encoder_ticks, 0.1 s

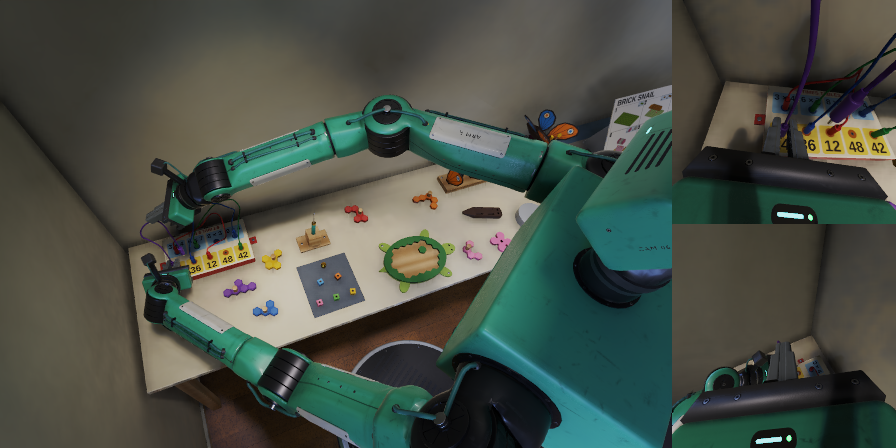R joints 84 -8 -106 46 76 -24 -155, 813 218 319, 57 55 -61, 69 -72 0, 0. L joints 39 5 7 41 49 -49 112, 829 232 77, 64 -49 -60, -60 -80 1, 10. Torso joints 787. Base. Camera 217 380 1108, 28 -45 -85, -79 -61 6
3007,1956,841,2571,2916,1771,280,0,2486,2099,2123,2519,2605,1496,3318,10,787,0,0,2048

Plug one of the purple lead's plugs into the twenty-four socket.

3003,1954,840,2567,2915,1773,279,0,2503,2096,2123,2487,2608,1508,3306,0,787,0,0,2048
